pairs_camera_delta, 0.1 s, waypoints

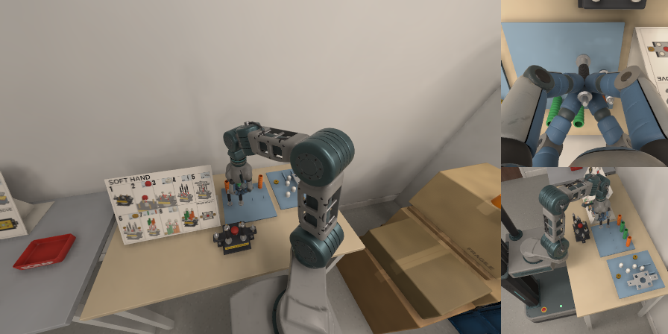R -46 99 724, -1 74 67, -84 -37 39, 9, tips 0 -14 157, 14 0 157, 0 14 157, -14 0 157. Base. Camera 747, 0 -75 -67

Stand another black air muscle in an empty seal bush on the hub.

position x=-1 y=+25 z=-58 rotation rx=-0.3 ry=+0.1 rz=-0.1 grip=-9 thumb thumb_x=+0 thumb_y=+19 thumb_z=-11 index index_x=-28 index_y=+0 index_z=-19 middle middle_x=+0 middle_y=-29 middle_z=-20 ring ring_x=+28 ring_y=+0 ring_z=-19 | base forward=+0 left=+0 turn_left=+0.0
